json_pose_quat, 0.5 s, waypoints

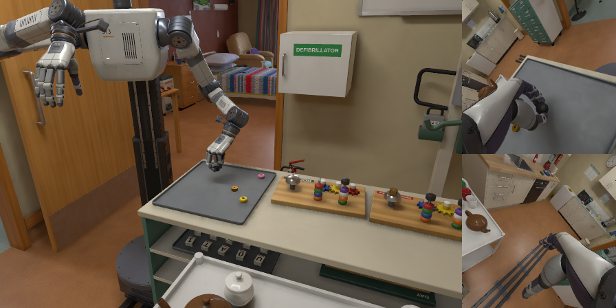R 624 20 448, 0 0 -100, 100 0 0, 96, tips 15 -12 123, 21 106 124, 4 106 125, -13 107 122, -28 104 102. L 225 362 58, 0 0 -100, -68 74 0, 20, tips 15 -29 125, 24 -64 125, 6 -64 125, -10 -40 61, -21 -40 55. Base. Camera 1474 485 640, -92 -5 -39, -4 100 -2
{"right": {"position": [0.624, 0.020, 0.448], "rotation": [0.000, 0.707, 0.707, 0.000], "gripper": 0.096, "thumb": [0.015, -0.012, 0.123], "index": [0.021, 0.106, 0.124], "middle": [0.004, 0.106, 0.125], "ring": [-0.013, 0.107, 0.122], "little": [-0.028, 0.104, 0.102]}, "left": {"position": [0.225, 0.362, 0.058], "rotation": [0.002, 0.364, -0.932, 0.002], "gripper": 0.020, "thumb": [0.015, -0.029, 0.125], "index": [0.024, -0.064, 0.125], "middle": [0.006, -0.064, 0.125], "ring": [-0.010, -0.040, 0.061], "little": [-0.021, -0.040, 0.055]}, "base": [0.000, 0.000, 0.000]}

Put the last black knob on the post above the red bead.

{"right": {"position": [0.624, 0.021, 0.448]}, "left": {"position": [0.265, 0.437, 0.081], "rotation": [0.002, 0.536, -0.844, 0.003], "gripper": 0.006, "thumb": [0.016, -0.041, 0.121], "index": [0.023, -0.057, 0.124], "middle": [0.006, -0.058, 0.123], "ring": [-0.010, -0.042, 0.057], "little": [-0.022, -0.041, 0.051]}}
